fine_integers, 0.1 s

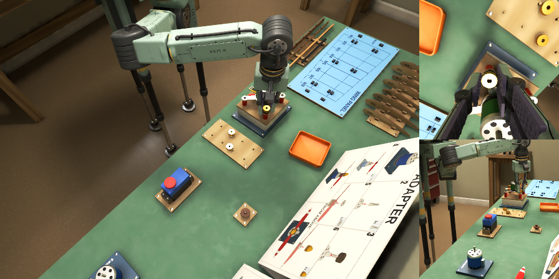R 720 28 968, 0 0 -100, -69 -72 0, 21. Camera 1095 -364 1648, -47 24 -85, 56 83 -8
72015,2812,96825,-29125,11675,11,2051

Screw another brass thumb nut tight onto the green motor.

72025,2669,96825,-25192,18705,-4,1479
